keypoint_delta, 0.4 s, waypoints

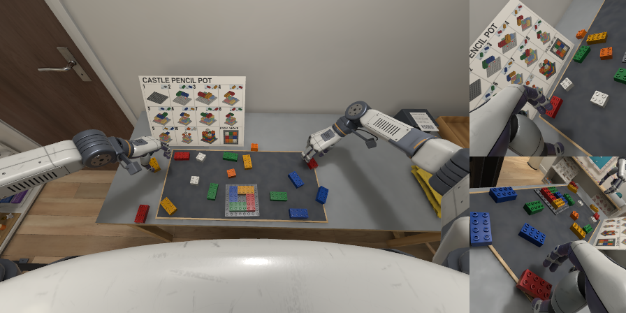R 331 638 399, 0 100 0, -95 0 -31, 52, tips 15 13 124, 23 80 125, 6 80 125, -10 40 66, -21 39 60. L -269 556 327, 0 100 0, -55 0 -83, 54, tips 15 -12 125, 24 -81 126, 7 -82 125, -10 -40 66, -21 -39 59. Base. Head -1 58. Camera 697, 0 85 53, 100 0 0

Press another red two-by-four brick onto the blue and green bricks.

R500526500486500495514500505t500508500i500492500m500491500r500500500l501500499 L501500499496500497502500504t500500500i500500500m500500501r500499499l500500500 B500500500
